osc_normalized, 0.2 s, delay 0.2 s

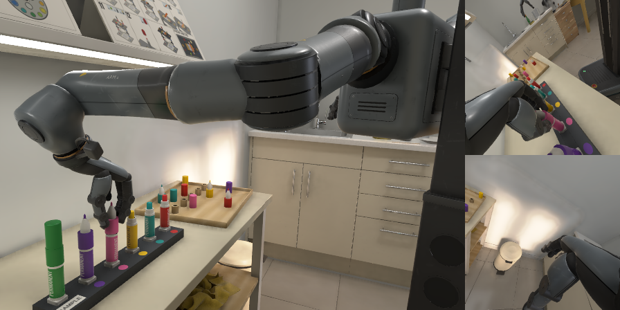R 380 -424 282, 0 -1 -100, 100 -1 0, 96, tips 17 -13 122, 29 106 123, 6 107 125, -18 107 121. L 344 551 117, 0 1 -100, -34 94 0, 16, tips 17 -31 123, 25 -64 124, 6 -63 124, -13 -42 57. Base. Camera -230 813 358, 69 -70 -18, -71 -71 4

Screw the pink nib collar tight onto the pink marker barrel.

[0.000, 0.000, 0.000, 0.000, 0.000, 0.000, -1.00, 0.000, 0.000, 0.000, 0.000, 0.000, 0.000, 0.000, 0.000, 0.000, 0.000, 0.000, 0.000, 0.000, 0.000, 0.000, -0.003, 0.000, -0.008, 0.97, 0.000, 0.000, 0.000, 0.000, 0.000, 0.000, 0.000, 0.000, 0.000, 0.000, 0.000, 0.000, 0.000, 0.000, 0.000]
